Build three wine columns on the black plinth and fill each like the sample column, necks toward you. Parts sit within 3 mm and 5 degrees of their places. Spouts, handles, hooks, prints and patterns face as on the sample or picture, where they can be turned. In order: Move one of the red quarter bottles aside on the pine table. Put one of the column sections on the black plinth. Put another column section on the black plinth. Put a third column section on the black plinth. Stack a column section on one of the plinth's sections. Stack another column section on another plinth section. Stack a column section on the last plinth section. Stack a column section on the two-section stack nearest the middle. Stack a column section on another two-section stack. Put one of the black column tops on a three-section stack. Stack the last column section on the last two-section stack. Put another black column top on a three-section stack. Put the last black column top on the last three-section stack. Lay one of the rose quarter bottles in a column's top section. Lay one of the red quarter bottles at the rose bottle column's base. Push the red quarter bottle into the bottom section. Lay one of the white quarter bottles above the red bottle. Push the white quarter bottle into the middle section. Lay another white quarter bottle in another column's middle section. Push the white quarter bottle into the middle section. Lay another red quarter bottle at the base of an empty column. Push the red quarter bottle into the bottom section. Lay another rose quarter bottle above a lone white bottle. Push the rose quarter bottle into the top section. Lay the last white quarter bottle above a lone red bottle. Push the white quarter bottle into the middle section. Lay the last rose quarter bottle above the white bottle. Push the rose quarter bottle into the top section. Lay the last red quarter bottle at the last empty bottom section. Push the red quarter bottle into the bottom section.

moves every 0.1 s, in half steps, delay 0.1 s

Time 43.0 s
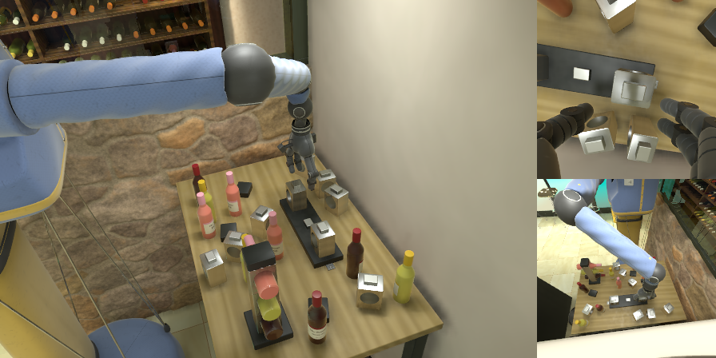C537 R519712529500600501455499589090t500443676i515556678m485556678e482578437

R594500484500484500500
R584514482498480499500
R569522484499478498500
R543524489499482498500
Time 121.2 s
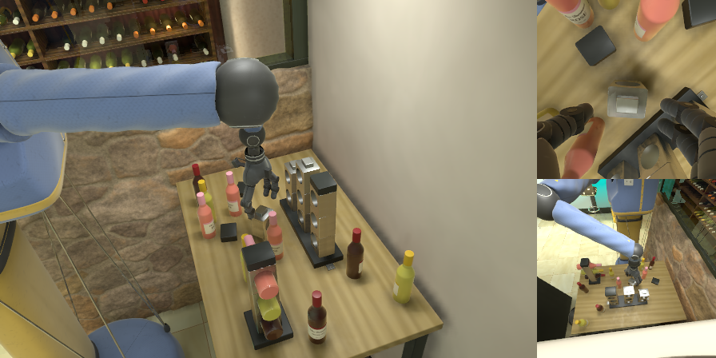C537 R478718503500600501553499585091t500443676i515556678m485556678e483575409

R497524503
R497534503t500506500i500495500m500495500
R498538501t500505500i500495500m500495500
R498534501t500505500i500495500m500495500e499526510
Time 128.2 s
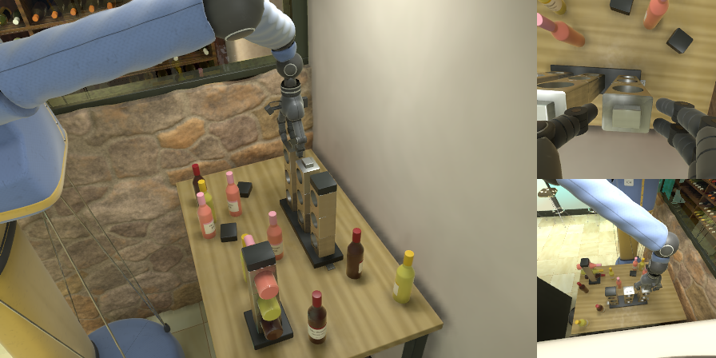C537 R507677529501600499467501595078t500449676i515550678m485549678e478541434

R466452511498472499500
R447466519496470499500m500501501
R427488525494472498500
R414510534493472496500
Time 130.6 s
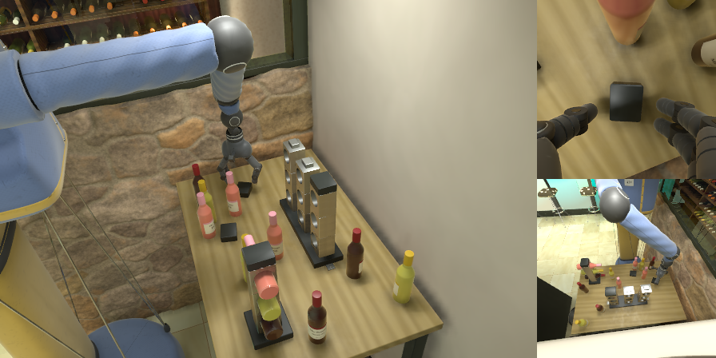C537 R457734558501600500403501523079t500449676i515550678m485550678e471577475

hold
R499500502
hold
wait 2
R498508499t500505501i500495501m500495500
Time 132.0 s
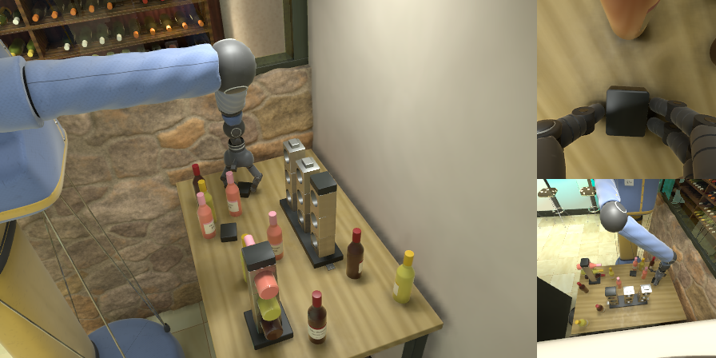C537 R457744558500600501403500523057t500460677i515539678m485539678e471591472

Rt500505500i500495500m500495500
R498498501t500504499i500497499m500497499
Rt500512497i500492498m500492498
Rt500519494i500486496m500486496
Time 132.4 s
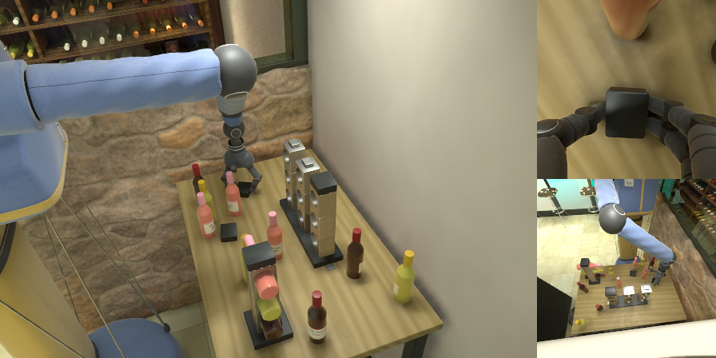C537 R457744558500600501403500523052t500462677i515537678m485537678e471591472

Rt500521494i500484496m500484496
R498492501t500521494i500483496m500484496
R498472501500498500500
R498446499
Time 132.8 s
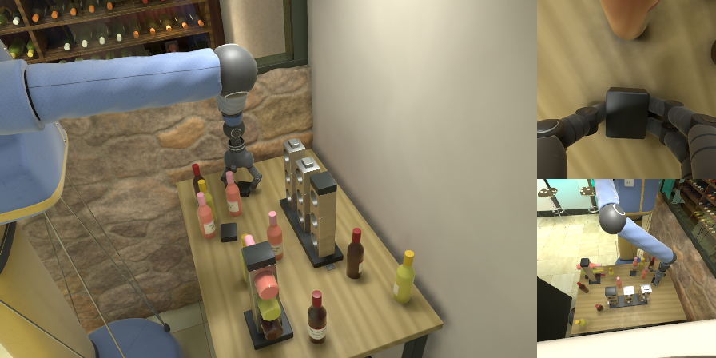C537 R457742558500600501402500522050t500464676i515536678m485536678e472590471

R501418498498496499500
R506400500498492499500e508428488
R513394497498492501500
R518396495498492501500
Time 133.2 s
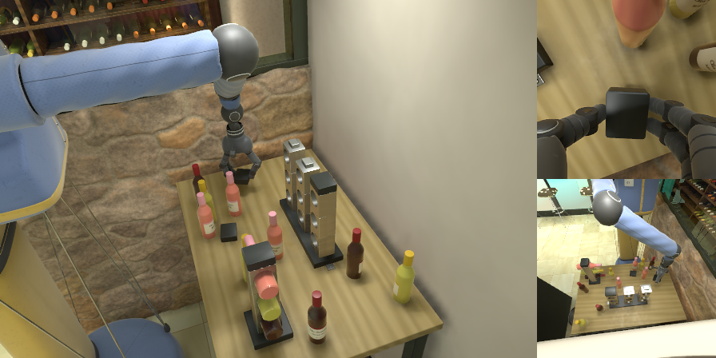C537 R459723557501600501402500518050t500464676i515536678m485536678e474575467

R526398489498490501500e507426475
R537400485498488501500e506424472
R543406481498488501500e501426475
R548412476498490501500
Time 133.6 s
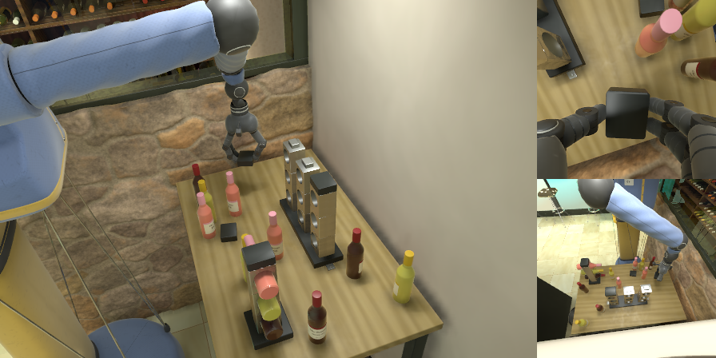C537 R467702554500600500400500509050t500464676i515536678m485536678e475558461

R554412471498490501500
R554410469498490501500
R553414467498490501500
R553418465498490499500e497444466
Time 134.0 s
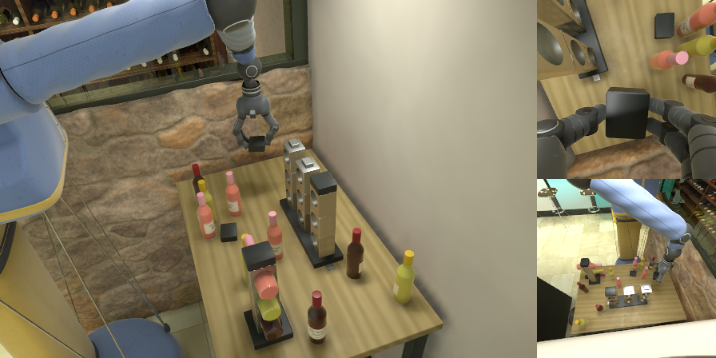C537 R479683547499600499400499501050t500464676i515536678m485536678e475544451

R556422462498490499500e496444463
R561430459500486500500e496454462
R571446453502482501500e498466456
R576462451502480499500
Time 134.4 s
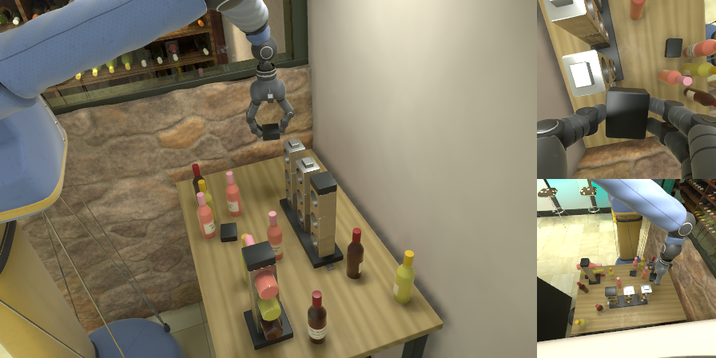C537 R494668537499600499400499490050t500464676i515536678m485536678e475532441

R571484455502476499500
R557500466501476498500
R534510481501480498500
R514512494501484498500
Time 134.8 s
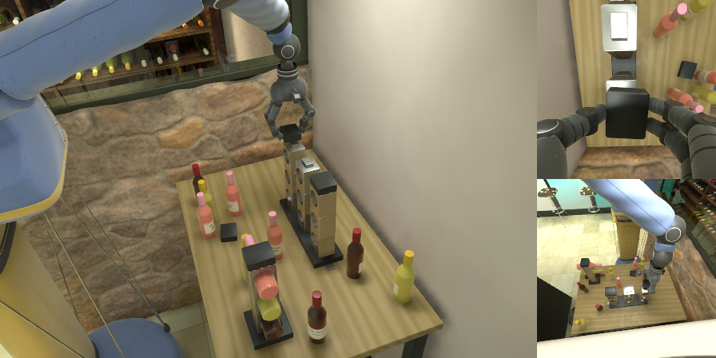C537 R507668529500600501404500473050t500464676i515536678m485536678e475531435

R502508499
hold
hold
hold
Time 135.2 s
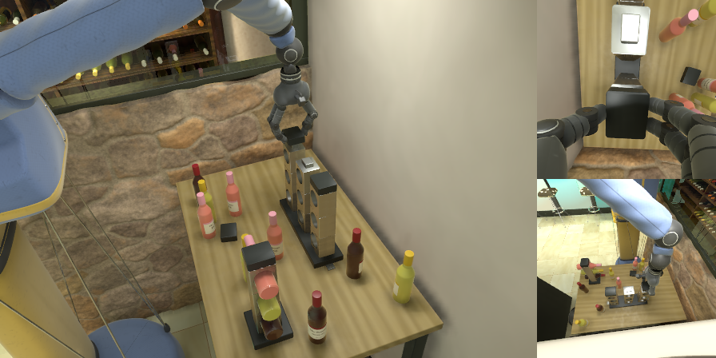C537 R508669529500600501405500470050t500464676i515536678m485536678e475531435

hold
hold
R495496503
hold
R495496503500498500500
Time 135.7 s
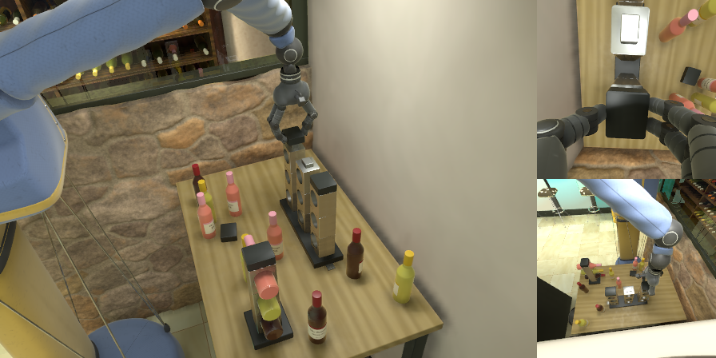C537 R508669529500600501405501470050t500464676i515536678m485536678e475531435

hold
hold
hold
R498500499
R498506499
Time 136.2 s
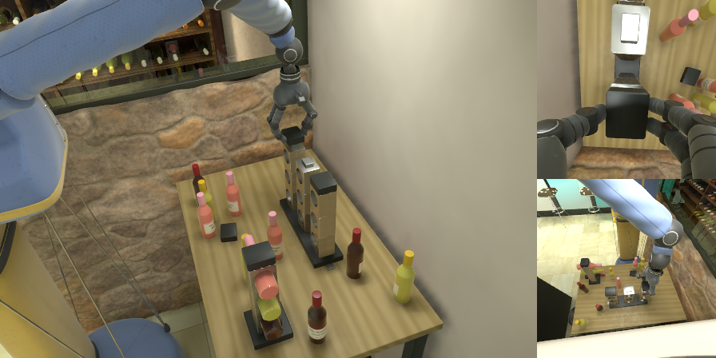C537 R507669529500600501405500469050t500464676i515536678m485536678e475532435

R498508501
R498506501498500499500
R498506501
R495506503
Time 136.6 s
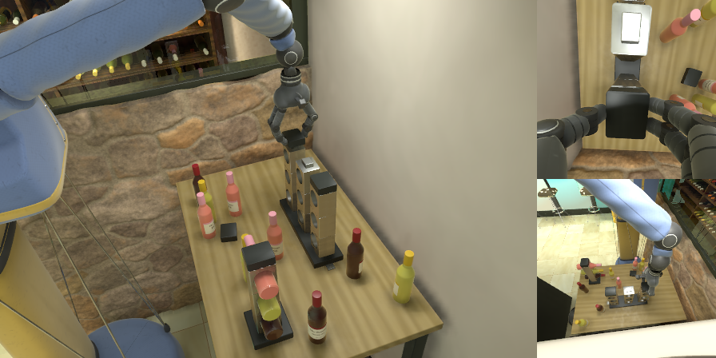C537 R508672529500600500405500469050t500464676i515536678m485536678e475533436

R495506503
R496506501
R496508501
R496510501
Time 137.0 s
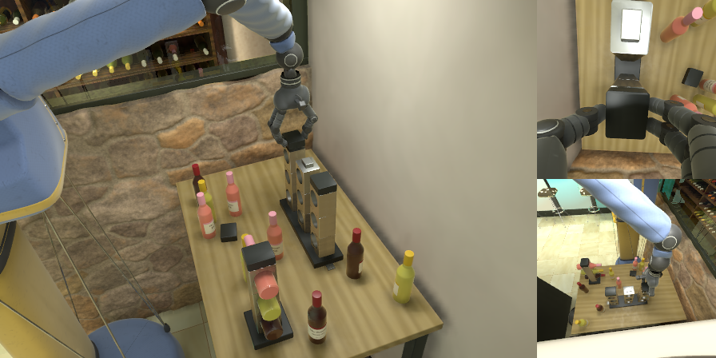C537 R508673529500600500405500469050t500464676i515536678m485536677e476534436

R496510501
R496512501
R496512501
R496512501
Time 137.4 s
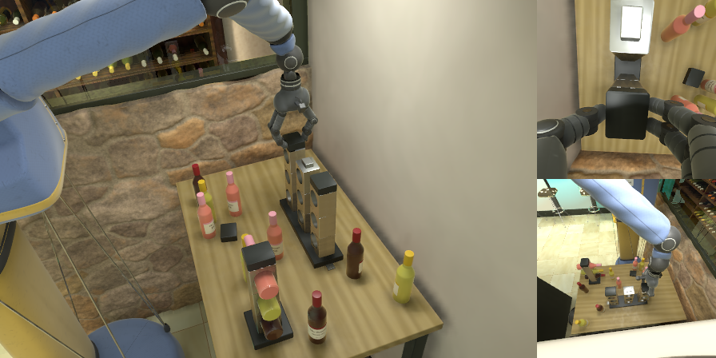C537 R508675529500600500405500469050t500464676i515536678m485536677e476535437

R496514501
R496514501
R494518500e502512507
R496520501
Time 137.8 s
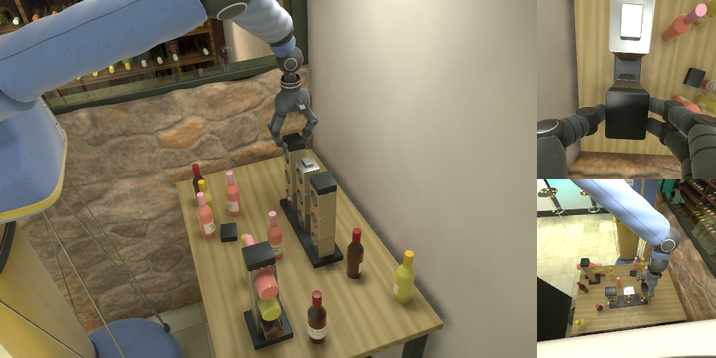C537 R508676529501600500405501470050t500463676i515535677m485536677e476536437

R496520501
hold
hold
R496508499t500511498i500492499m500492499
R496498501t500499500i500499500m500499500
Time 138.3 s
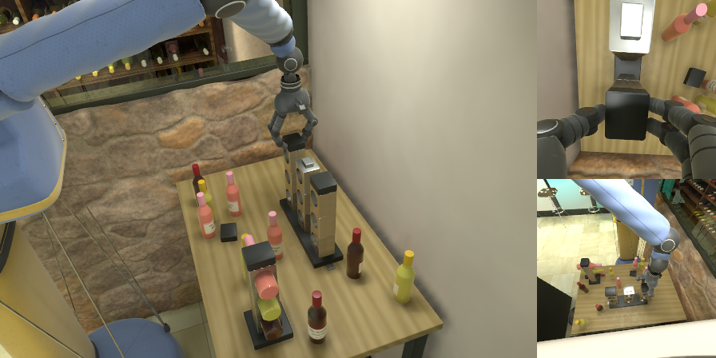C537 R508676529500600500405500469050t500463676i515536677m485536677e476536437

R496498501t500499500i500501500m500501500
R496498501t500498500i500502500m500502500
Rt500497500i500503500m500503500
Rt500492500i500507500m500507500
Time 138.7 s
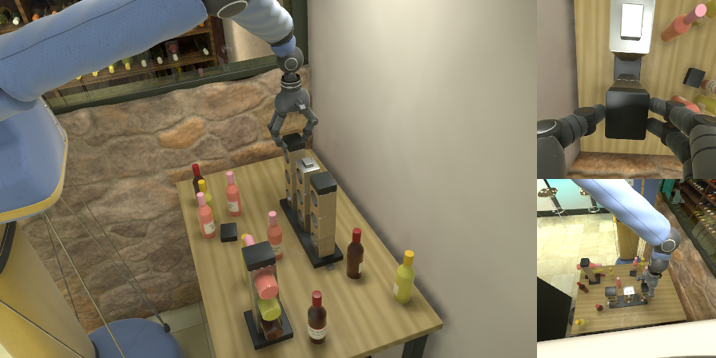C537 R508676529500600500405500469056t500460676i515538677m485539677e476535437

Ri500507500
Rm500505501
R498490501t500495501i500505501m500505501
R498472501t500488501i500512501m500512501
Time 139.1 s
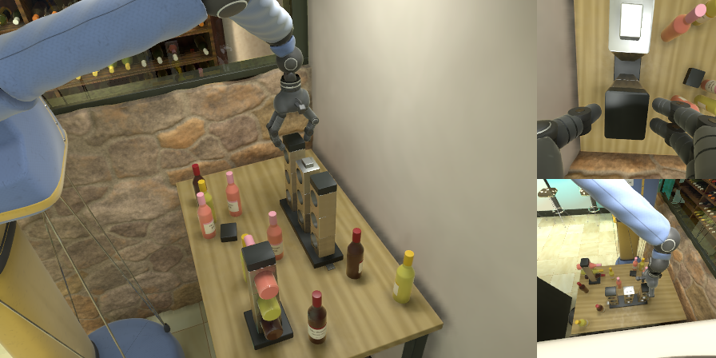C537 R508675529500600500405500469070t500453676i515546678m485546678e476535437

R494458500500498500500
R486456498501490498500
R472462494501480498500
R450464486499472498500e488460484
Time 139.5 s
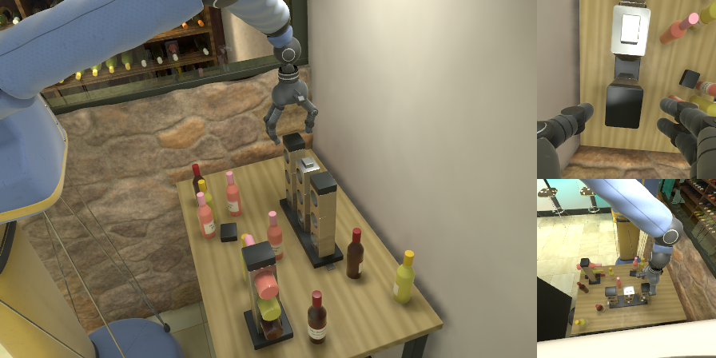C537 R505666528501600501408501462091t500442677i515556679m485556678e474528434

R430474474499466496500e487458478
R415488464499462496500e490466468
R408508456499462498500e501492461
R412530451499464498500e516530450
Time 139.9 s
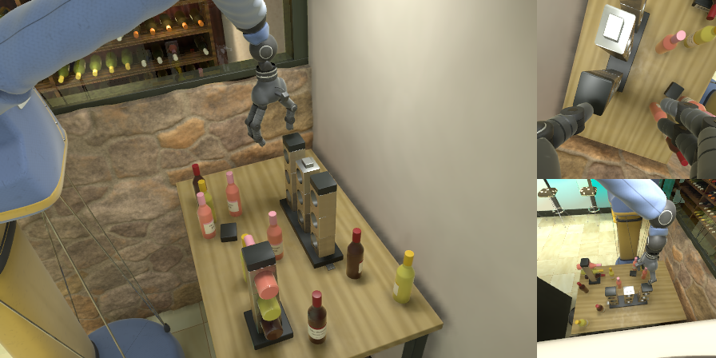C537 R488664520505600501422504438091t500442677i515556678m485556678e472520427

R419548446498466499500e519542455
R428562445496466499500
R433566448498468499500
R432570452498470501500e519552476
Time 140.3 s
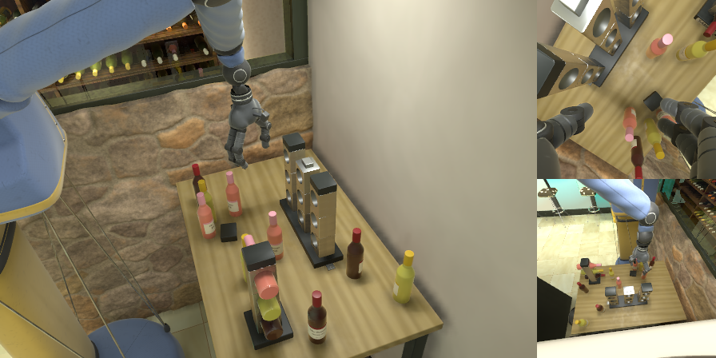C537 R472677508507600501440505420091t500442677i515556678m485556678e475528419

R436576453498468501500e528590460
R441582457498468501500e532620453
R449586461498470501500e525606472
R450590470498468501500e516580496
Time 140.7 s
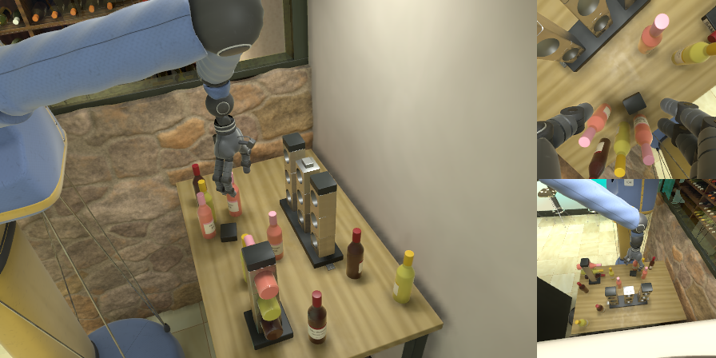C537 R460695498506600501461503408091t500442677i515556678m485556678e481548412

R452594480498466501500e512572510
R456598494499464504500e509574519
R463598506499464504500e508572531
R470596517499464504500
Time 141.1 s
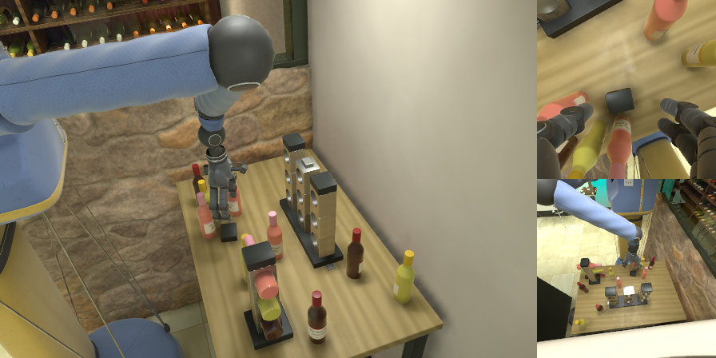C537 R451717496503600500487501401091t500442677i515556678m485556678e483564418

R477588523499468504500
R483570522501476504500e502578509
R491544516501484502500e500572485
R496520507502492501500
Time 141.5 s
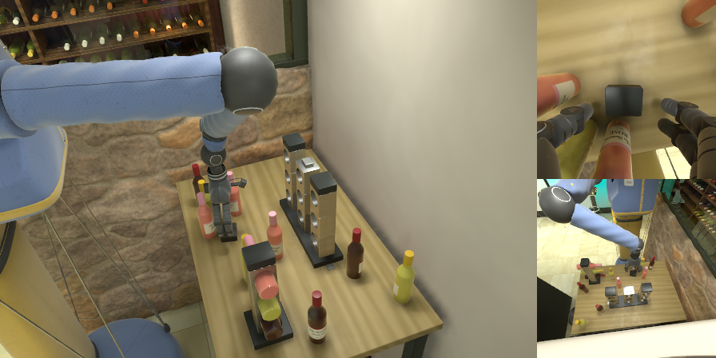C537 R448734501500600500507500400091t500442677i515556678m485556678e483580423

hold
R498496501501500498500
hold
R497500503t500504500i500496500m500495500
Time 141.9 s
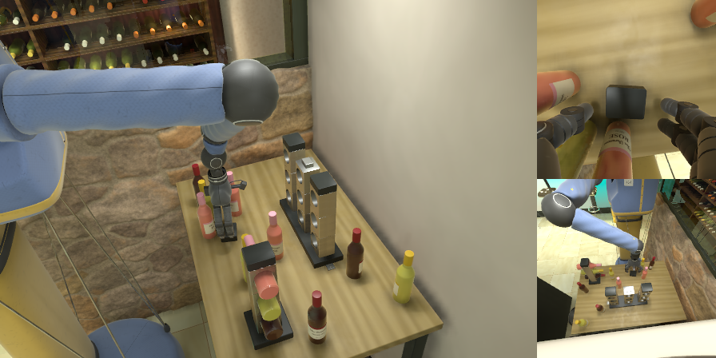C537 R447734501500600501508501400091t500442677i515556678m485556678e483581422

R497510503e499526487
R498522501t500504500i500496500e497546482
R498530499t500504500i500495500m500495500e495556480
R498532501t500504500m500495500
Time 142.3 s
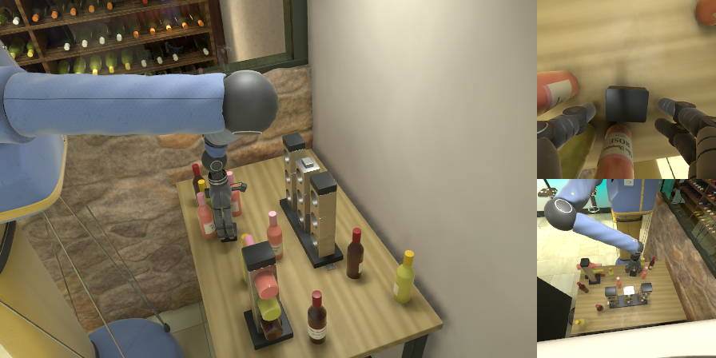C537 R448739501500600501508501400082t500447677i515551678m485551678e483589420

R498528501t500504500i500495500m500495500
R497520503t500504500i500495500m500495500
R496514501t500505500i500495500m500495500
R498506501t500505500i500495500m500495500
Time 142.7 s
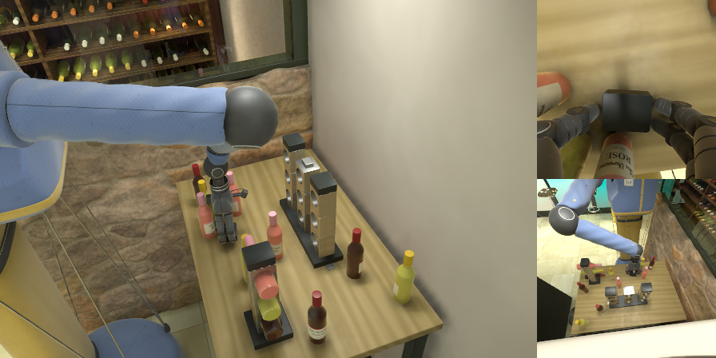C537 R447744501500600501508501400071t500452677i515546678m485545678e482593420

Rt500505500i500495500m500495500
R498500501t500505500i500495500m500500499
Rt500500499i500494500m500501500
Rt500506499i500496499m500495499
Rt500515497i500490498m500488498
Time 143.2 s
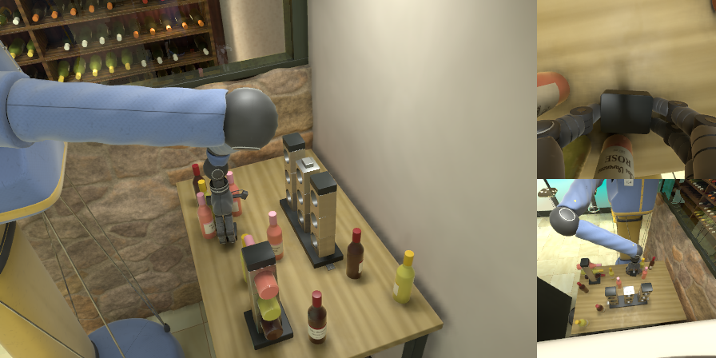C537 R447745501500600501508501400064t500455677i515541678m485542678e482594420

Rt500523495i500485496m500483497
R500492500i500484497
R501478498t500522495i500483497m500483497
R506460493500498500500
R515444483498496501500
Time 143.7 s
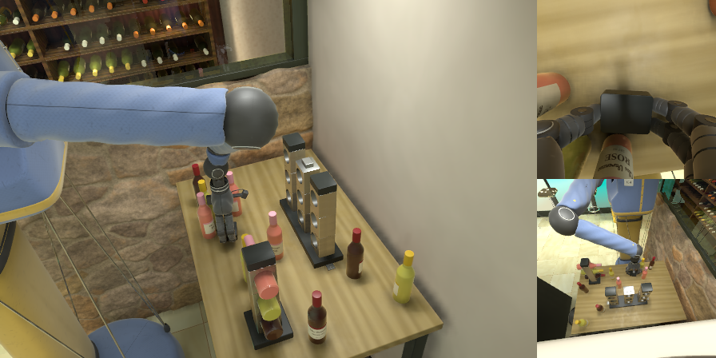C537 R448742501500600501508501400062t500457676i515541678m485541678e483591418

R528430475498494501500
R535418472499492502500e503430451
R539410473499490502500e501424451
R539406478498492501500e498424456
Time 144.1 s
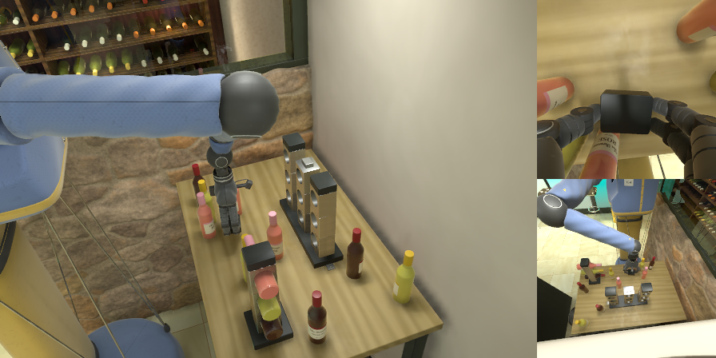C537 R455726495500600500513500401062t500457676i515541678m485541678e483576409

R538404484497494503500e495428459
R538402492498494501500e493430465
R538400496498494501500e492428471
R538400504498496501500e491430481
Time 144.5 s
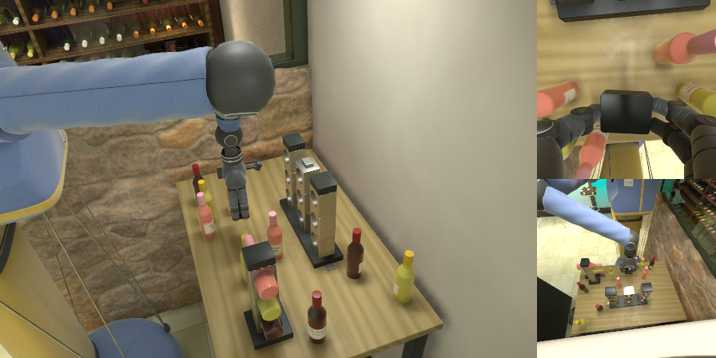C537 R464705491499600499519500402062t500457676i515541678m485541678e482559401

R539402511499496502500e488436482
R539406515e488440490
R547408519498496499500
R554412523
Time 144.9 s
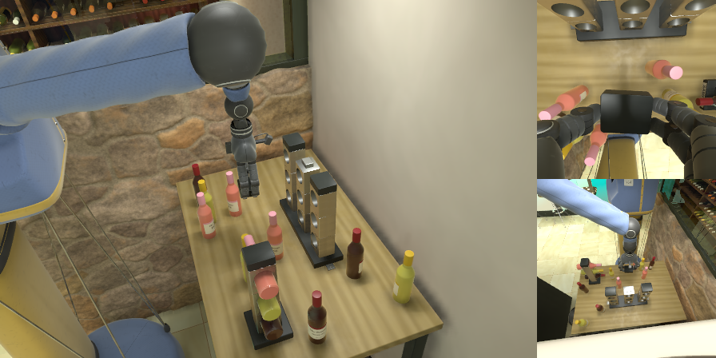C537 R473684493498600499521500402062t500457676i515541678m485541678e479545399

R560420523501496498500
R572432524501496498500
R583448521501496498500e495476519
R593468517501494498500e498484522
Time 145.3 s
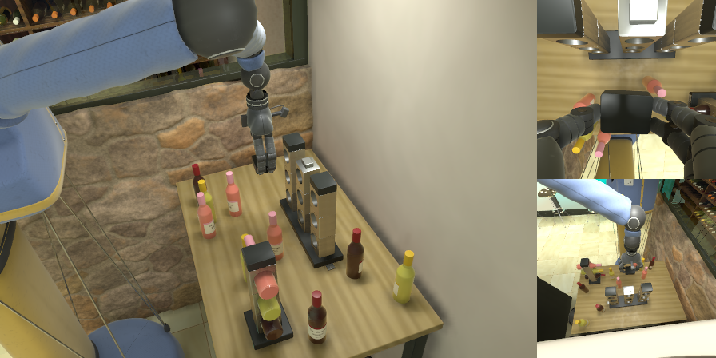C537 R488668498498600499524500403062t500457676i515541678m485541678e477537401

R598482515501494496500e501496525
R592496511501494496500e504508522
R581508508501494496500e506516522
R559514504
